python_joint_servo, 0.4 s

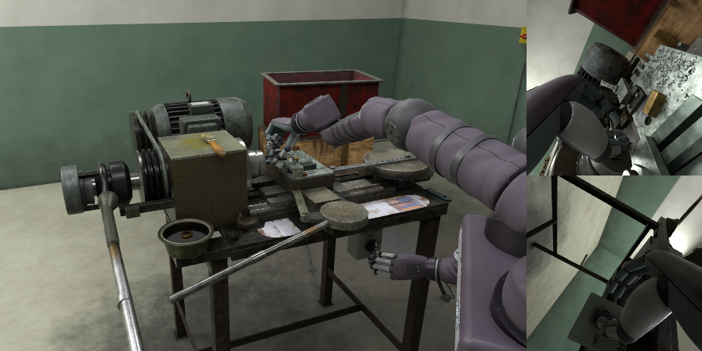R joints 109 86 28 127 -76 -57 -139, 365 -424 681, 69 -69 -21, 71 71 0, 40, tips 15 15 139, 21 69 141, 4 69 140, -12 70 136, -27 73 121. L joints -46 89 -1 41 -78 23 48, 713 -402 975, 47 6 -88, -61 75 -27, 9, tips 15 -23 140, 15 -60 141, 6 -35 80, -9 -32 70, -22 -32 62. Torso joints 574. Camera 248 808 1439, 35 -86 -38, -92 -38 0
right.servo_j([1.909, 1.506, 0.493, 2.223, -1.325, -1.001, -2.425])
right.gripper.move(0.040)
right.move_thumb(0.015, 0.015, 0.139)
right.move_index(0.021, 0.069, 0.141)
right.move_middle(0.004, 0.069, 0.140)
right.move_ring(-0.012, 0.070, 0.136)
right.move_little(-0.027, 0.073, 0.121)
left.servo_j([-0.802, 1.545, -0.018, 0.717, -1.362, 0.408, 0.845])
left.gripper.move(0.009)
left.move_thumb(0.015, -0.023, 0.140)
left.move_index(0.015, -0.060, 0.141)
left.move_middle(0.006, -0.035, 0.080)
left.move_ring(-0.009, -0.032, 0.070)
left.move_little(-0.022, -0.032, 0.062)
torso.move(0.574)

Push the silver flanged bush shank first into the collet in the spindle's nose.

right.move_thumb(0.015, 0.015, 0.140)
right.move_index(0.021, 0.070, 0.141)
left.servo_j([-0.805, 1.546, -0.041, 0.732, -1.375, 0.392, 0.881])
left.gripper.move(0.001)
left.move_thumb(0.016, -0.029, 0.140)
left.move_index(0.015, -0.055, 0.141)
left.move_middle(0.006, -0.035, 0.079)
